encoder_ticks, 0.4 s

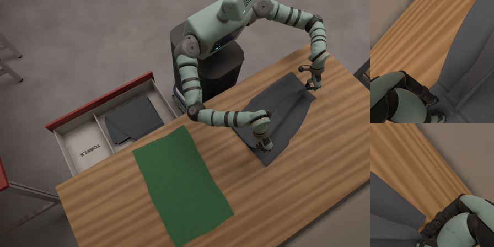R joints 80 47 -33 80 87 -111 72, 677 -210 269, -14 0 -99, 99 -1 -14, 0, tips 14 24 104, 17 36 103, 4 37 105. L joints 70 61 -38 105 100 -114 88, 571 221 229, -25 0 -97, -97 0 25, 0, tips 12 -32 105, 18 -44 106, 3 -43 105. Torso joints 131. Base. Camera 798 -687 1424, -34 21 -92, 58 81 -3
2955,2577,1674,2955,3043,780,2867,0,14,24,104,17,36,103,4,37,105,2846,2738,1618,3247,3186,755,3051,0,12,-32,105,18,-44,106,3,-43,105,131,0,0,2048

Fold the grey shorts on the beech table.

2932,2536,1666,2882,2954,881,2781,0,18,59,87,14,16,90,5,26,98,2838,2716,1610,3205,3177,767,3023,0,18,-69,83,15,-19,92,4,-31,98,131,0,0,2048
